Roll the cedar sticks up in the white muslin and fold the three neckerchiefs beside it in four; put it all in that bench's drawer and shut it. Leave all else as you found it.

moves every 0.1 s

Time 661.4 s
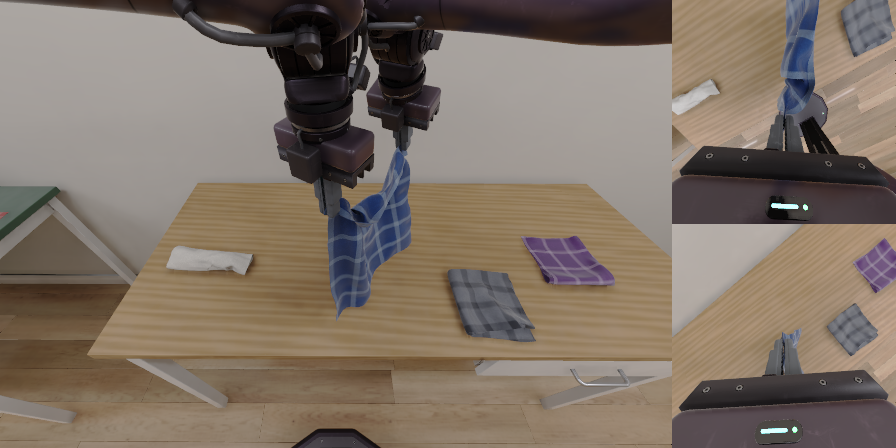C546 R535564368525591533581499441003e562501284 L498563318506600506581499441003e429490271 E500545

hold
hold
hold
hold
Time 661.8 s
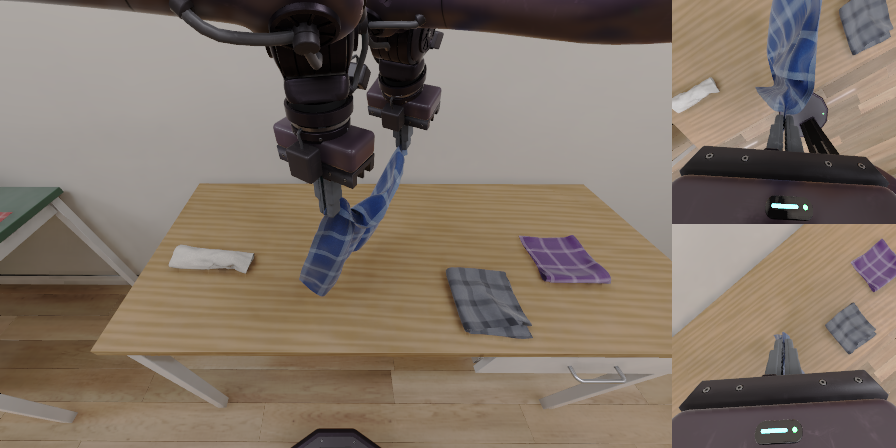C545 R535563369525591534581500441003e563501287 L498563319506600506581499441003e429490273 E500545

hold
hold
hold
hold
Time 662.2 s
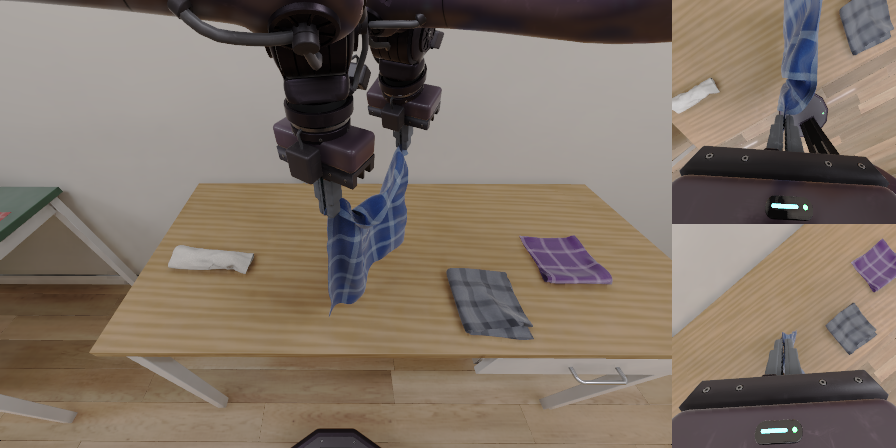C545 R535563369525591534581500441003e563500286 L498563319505600506580499441003e429490273 E500545

hold
R500500501500498500500 L505499497500498500500
R501500502500495500500e500498498 L511499493499495500500
R502498503500492500500e501495495 L518499489499492501500
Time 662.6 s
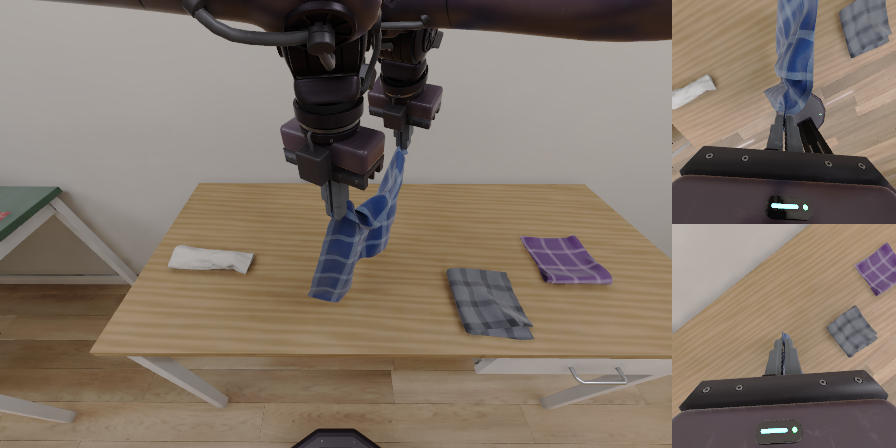C545 R536563370524591535583500445003e563500285 L502563317505600506584499445003e431490273 E500545

R502497504500489500500e502495494 L524498485499490501500
R503497504500488500500e505497496 L526497483499488500500
R502498505500488500500 L526498484498488500500e522498500
R501498506501488500500 L525499486498489500500e525496496
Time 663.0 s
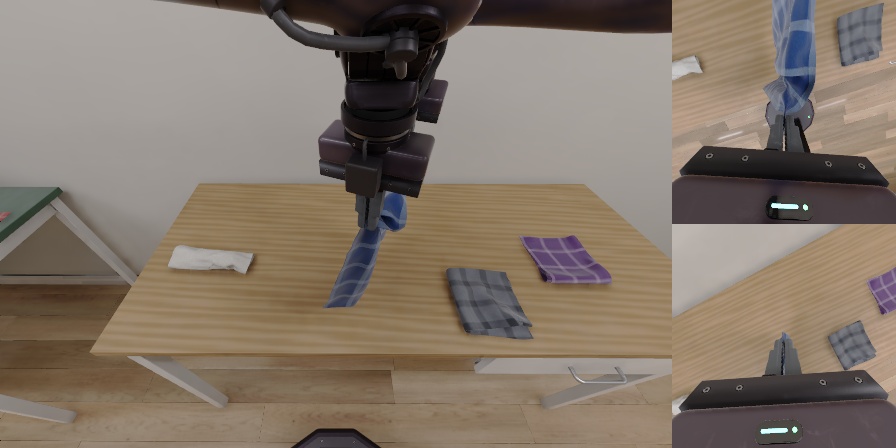C545 R536562373517591539592500461003e566498283 L513562310503600504592499461003e439489274 E500545

R501498506501489500500 L525499485499488501500
R501497505500489500500 L525497484499488500500
R501497504500488500500 L525498484498489500500
R501498505500488501500 L524498484498489500500e525499495
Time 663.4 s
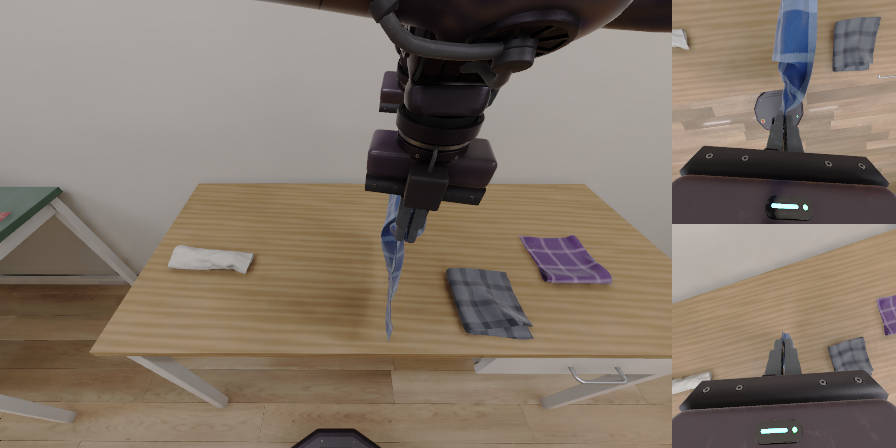C545 R537561375509591541598500478003e570498282 L524561304501600502598499478003e450489273 E500545

R501498505500488500500 L524498485499488501500e525498491
R501498504500488500500 L524498485499488500500e525501495
R501497504500489500500e508508506 L524498485499489500500e524504498
R500498504500491500500 L519498488499491500500
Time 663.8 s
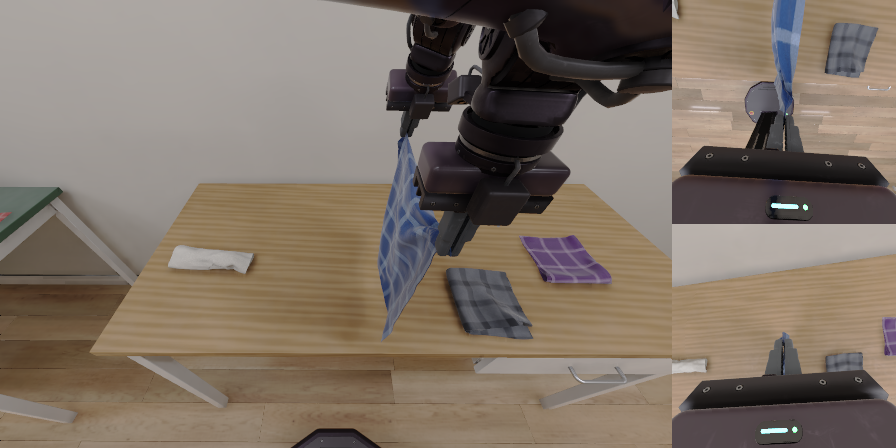C545 R538561378502591542600500496003e573500283 L535561298500600501600500495003e460489270 E500545

R500499503500494500500 L512499491499494500500
L504499494499497500500
R498498499501499500500
hold
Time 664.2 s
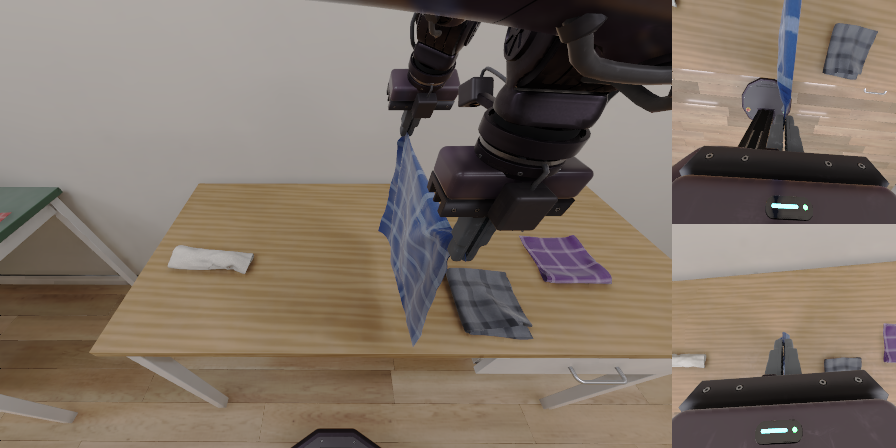C545 R538561379500591542600500500003e574500283 L537561296500600500600500500003e463490269 E500545

hold
L500500498
hold
hold
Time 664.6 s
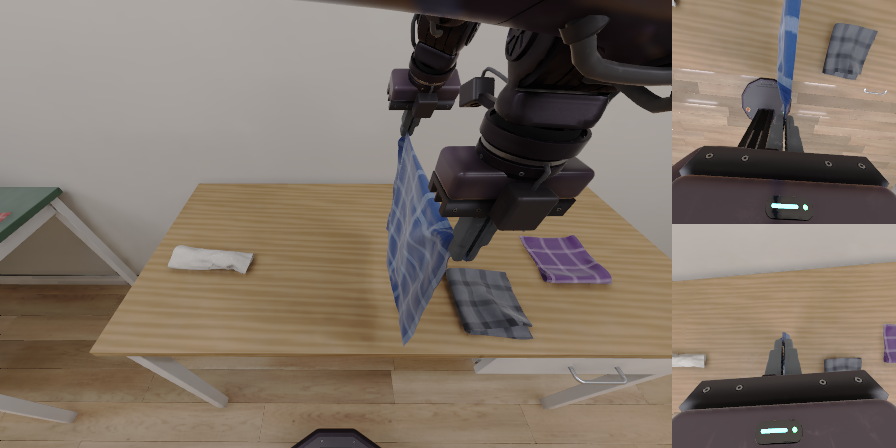C545 R538561379500591542600500500003e575500283 L538561296500600500600500500003e464490269 E500545

hold
R498499499
hold
hold
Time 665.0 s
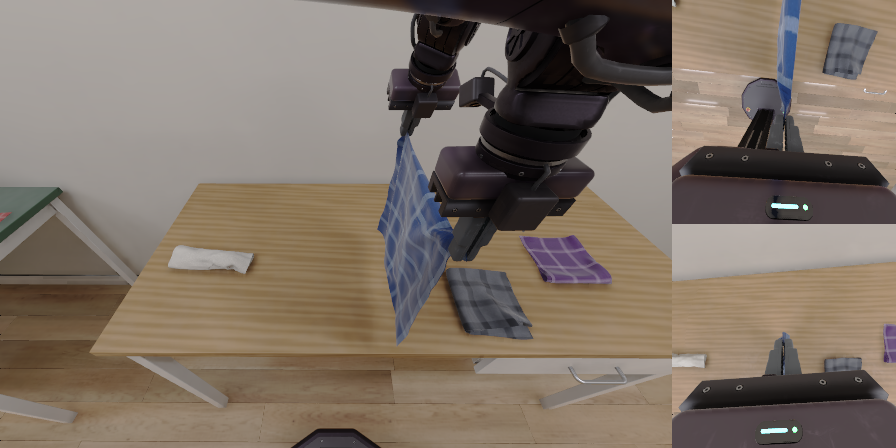C545 R538561379500591542600500500003e575500283 L538561296500600500600500500003e464490269 E500545

hold
hold
hold
hold
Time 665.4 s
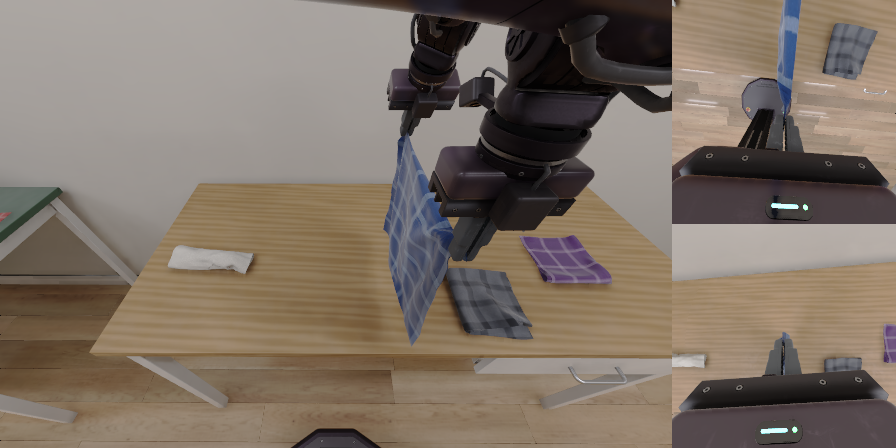C545 R538561379500591542600500500003e575500283 L538561296500600500600500500003e464490269 E500545

hold
hold
hold
hold
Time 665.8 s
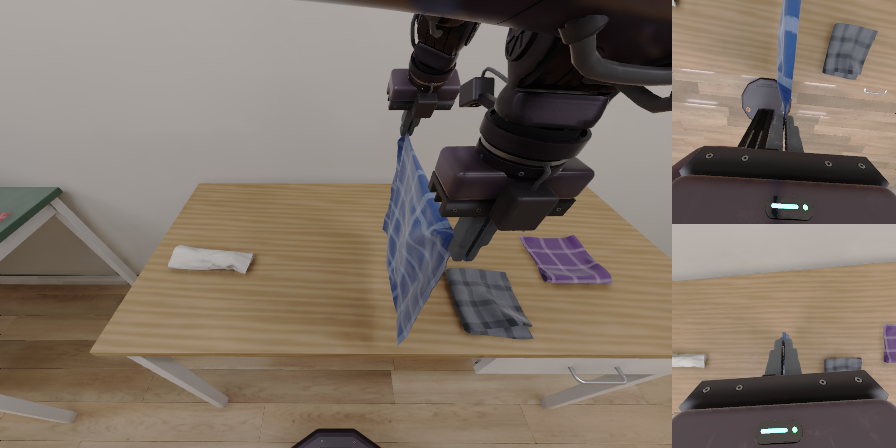C545 R538561379500591542600500500003e575500283 L538561296500600500600500500003e464490269 E500545

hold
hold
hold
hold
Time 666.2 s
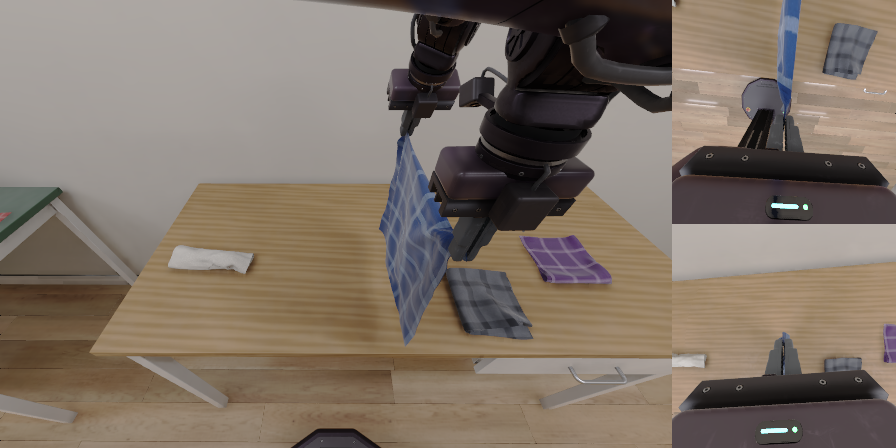C545 R538561379500591542600500500003e575500283 L538561296500600500600500500003e464490269 E500545

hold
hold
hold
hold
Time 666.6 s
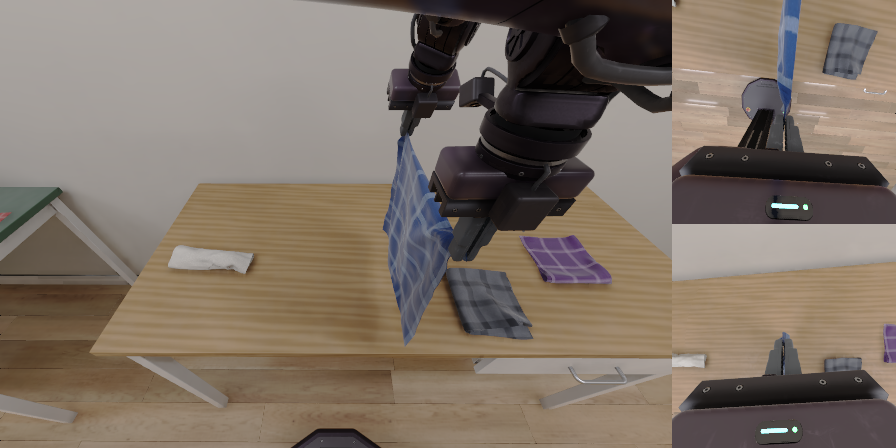C545 R538561379500591542600500500003e575500283 L538561296500600500600500500003e464490269 E500545

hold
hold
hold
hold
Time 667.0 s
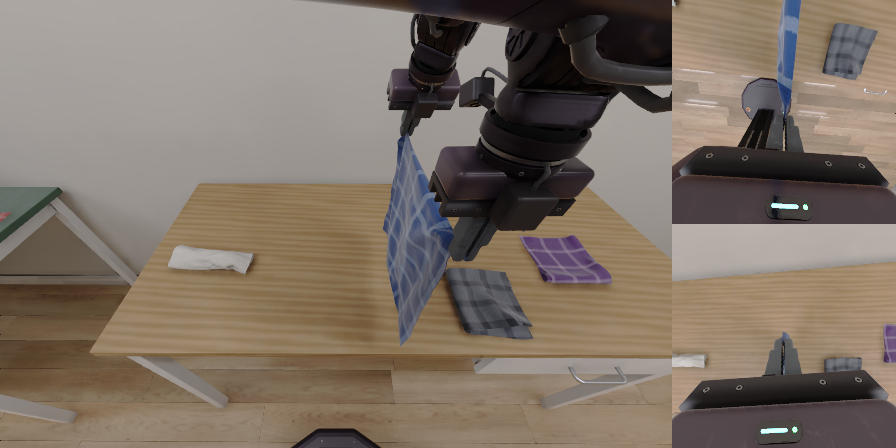C545 R538561379500591542600500500003e575500283 L538561296500600500600500500003e464490269 E500545

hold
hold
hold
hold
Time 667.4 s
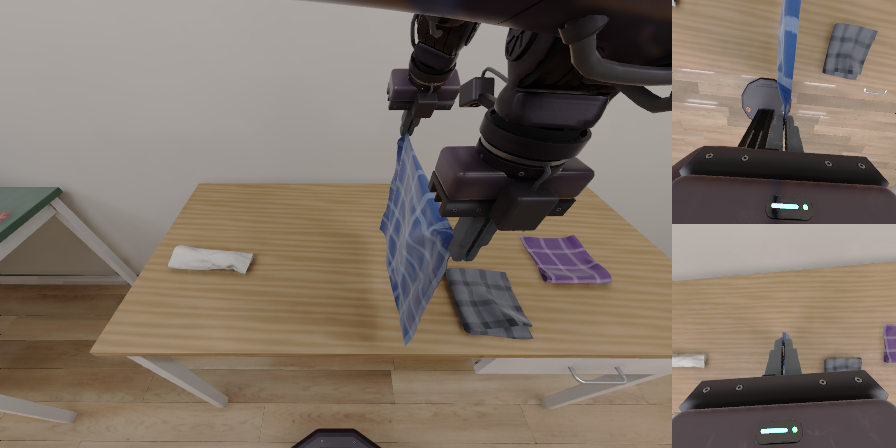C545 R538561379500591542600500500003e575500283 L538561296500600500600500500003e464490269 E500545

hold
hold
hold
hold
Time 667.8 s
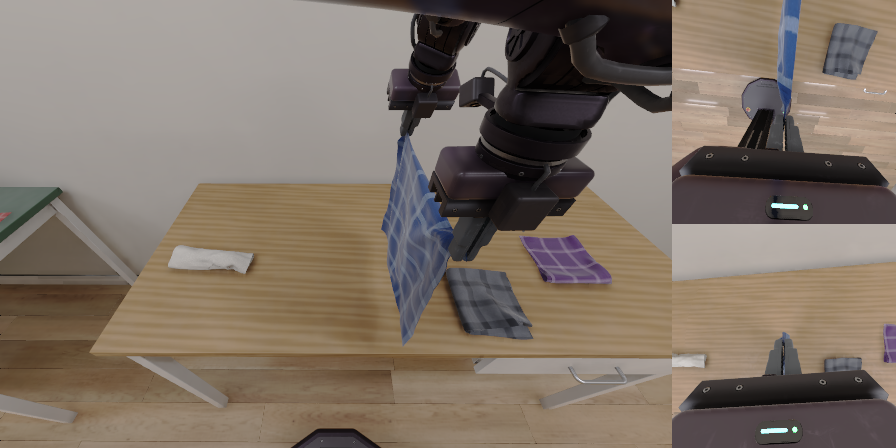C545 R538561379500591542600500500003e575500283 L538561296500600500600500500003e464490269 E500545

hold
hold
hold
R494504499 L493503497
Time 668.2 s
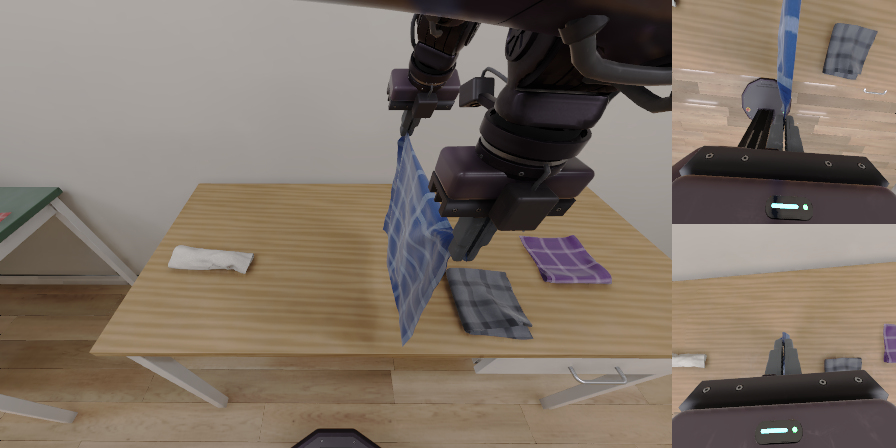C545 R538561379500591542600500500003e575500283 L537561296500600500600500500003e464490269 E500545

R487509498 L487508497
R477517498 L477515497
R469525498 L468522496
R463530498 L462527496
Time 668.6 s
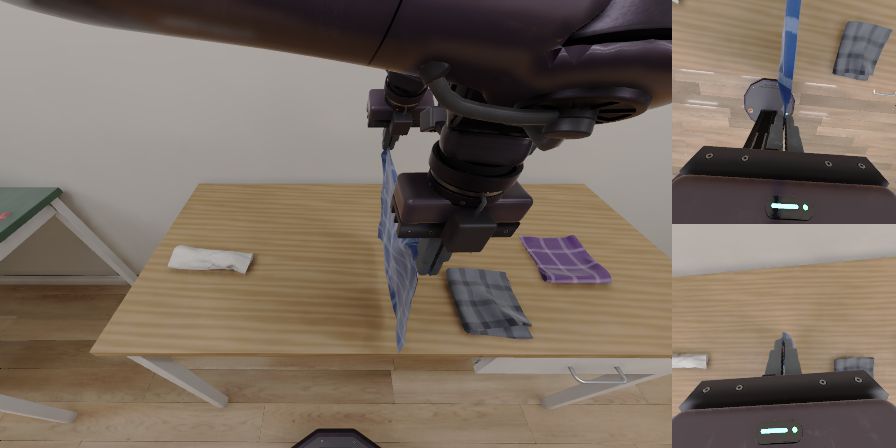C545 R527570378500591542600500500003e571503286 L527569296500600500600500500003e454491276 E500545

R460532498 L460530497
R460533498 L461532496
R462533498 L461533496e466512513
R462532498 L461533497
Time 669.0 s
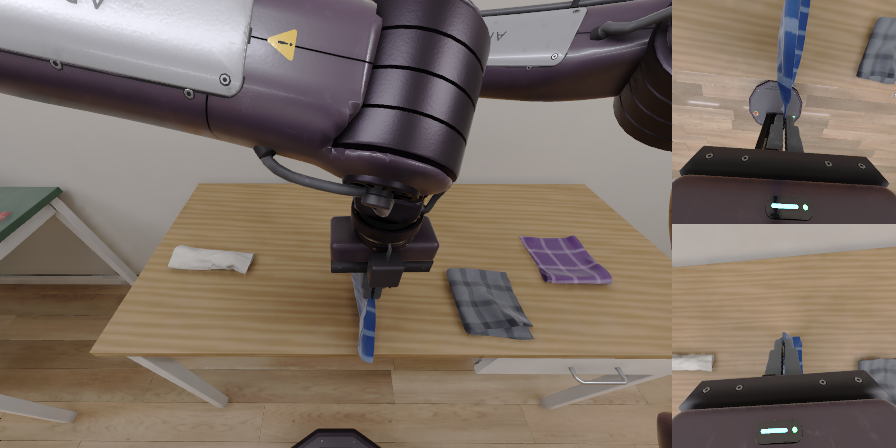C545 R511585377500591542600500500003e563509293 L510583295500600500600500500003e438496283 E500545

R462532498 L461533497
R462533498 L460534497
R462533499 L460534497
R462532499e464522507 L461533497
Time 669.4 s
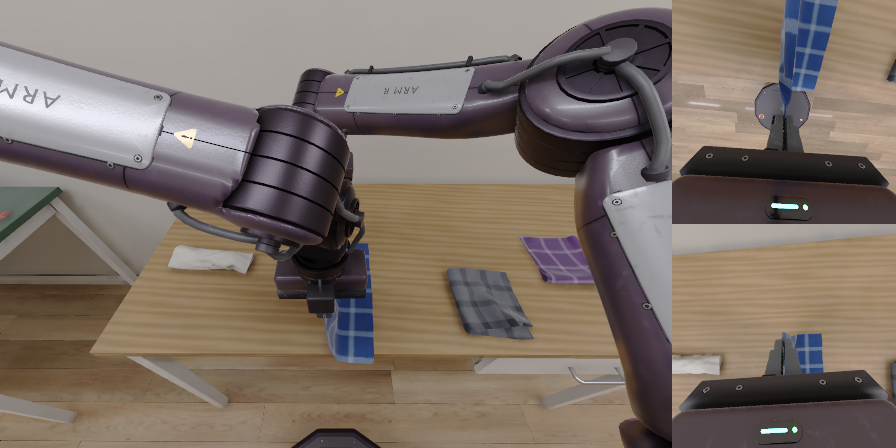C545 R494600377500591542600500500003e550517298 L494598295500600500600500500003e424503286 E500545

R463532498e462524505 L462533497
R465530498e466531506 L464532496
R469527499e471536506 L467529496
R478519499e478530504 L476521497
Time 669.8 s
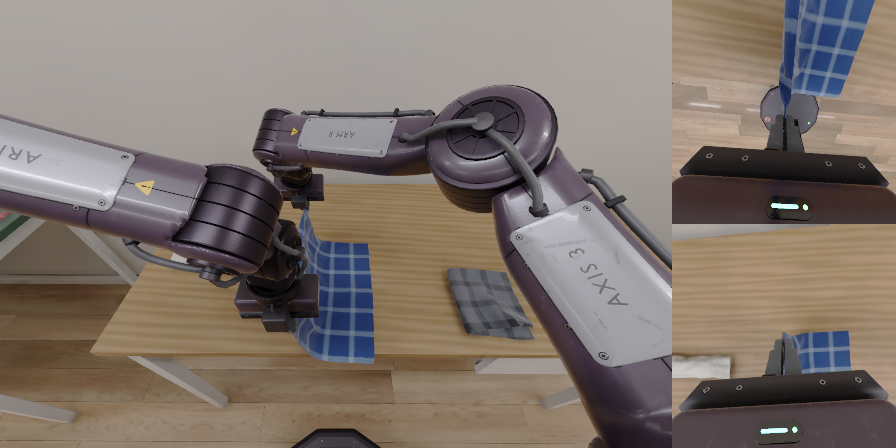C545 R479613377500591542600500500003e536529301 L479611295500600500600500500003e412510287 E500545

R488512499e485519501 L486513497
R497505499e492510500 L494505497
L499501497
R502498499
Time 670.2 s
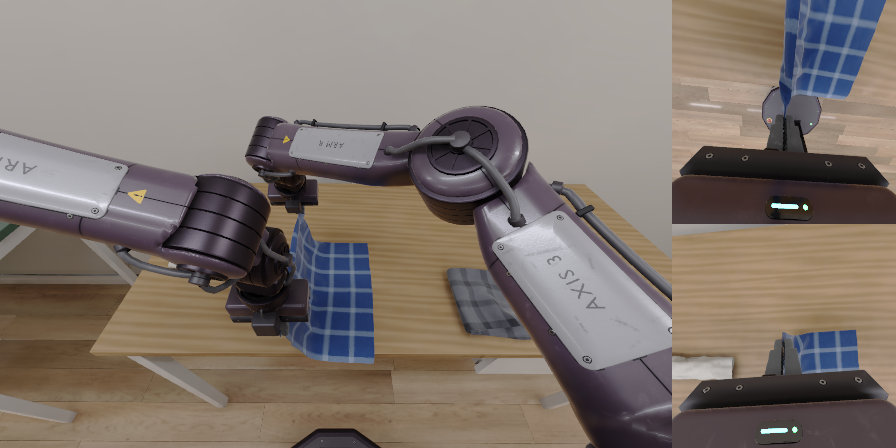C545 R476615377500591542600500500003e532534301 L476613295500600500600500500003e409512286 E500545

hold
hold
hold
hold
hold
